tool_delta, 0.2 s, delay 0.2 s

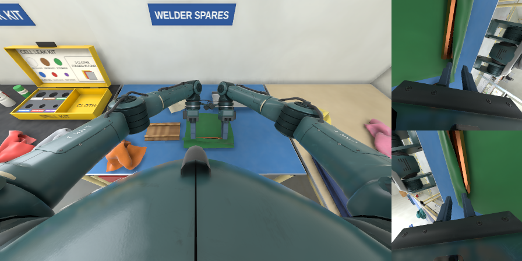R 132 506 332, -1 71 -71, 1 71 71, 24. L -11 501 331, 0 74 -67, -1 -67 -74, 24. Base. Head 0 54. Camera 1349, 0 81 58, 100 0 0

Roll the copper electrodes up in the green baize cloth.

R500498496496500501504 L500501499501500500500
